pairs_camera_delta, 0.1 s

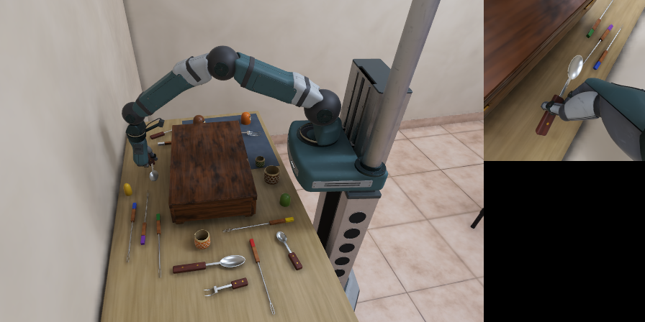R -375 -2 1238, -13 23 96, 1 97 -23, 0, tips 51 39 121, 20 49 121, 5 40 64. Base. Camera 842, 0 -78 -63

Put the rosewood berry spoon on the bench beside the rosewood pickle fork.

position x=+8 y=+36 z=-48 rotation rx=-0.5 ry=-1.1 rz=-0.2 thumb thumb_x=-6 thumb_y=+5 thumb_z=+0 index index_x=+0 index_y=-5 index_z=-2 middle middle_x=+0 middle_y=+0 middle_z=+1 | base forward=+0 left=+0 turn_left=+0.0
